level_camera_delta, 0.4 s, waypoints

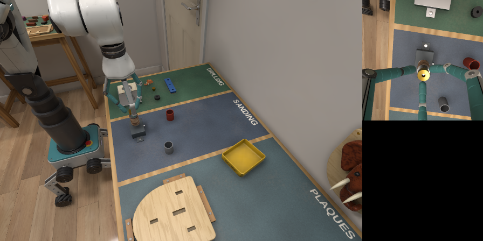R -176 428 448, -1 100 0, 100 1 -4, 30, tips 0 -21 199, 19 11 200, -19 11 199. Base. Camera 534, -1 73 68, 100 2 0

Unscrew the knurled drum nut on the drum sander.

R500500501500600500490t500505500i495497500m504498500 B500500500
